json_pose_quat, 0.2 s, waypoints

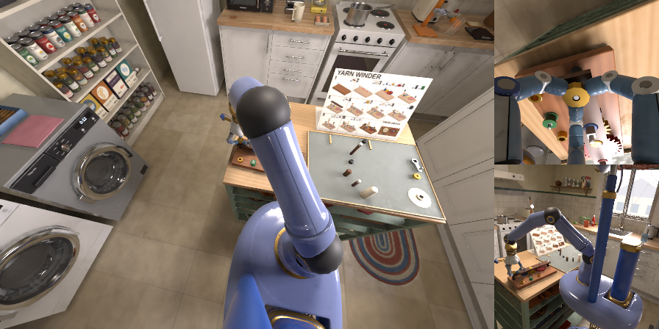R 485 280 74, 0 0 -100, 62 -78 0, 22, tips 0 -19 131, 17 9 131, -17 9 131. Base. Camera 6 163 713, 49 9 -87, 18 -98 0
{"arm": {"position": [0.485, 0.280, 0.074], "rotation": [0.002, -0.945, -0.328, -0.002], "gripper": 0.022, "thumb": [0.000, -0.019, 0.131], "index": [0.017, 0.009, 0.131], "middle": [-0.017, 0.009, 0.131]}, "base": [0.000, 0.000, 0.000]}

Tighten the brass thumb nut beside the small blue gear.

{"arm": {"position": [0.485, 0.280, 0.075], "rotation": [0.002, -0.998, -0.063, -0.001], "gripper": 0.007, "thumb": [0.000, -0.005, 0.121], "index": [-0.005, -0.001, 0.115], "middle": [0.005, -0.004, 0.113]}}
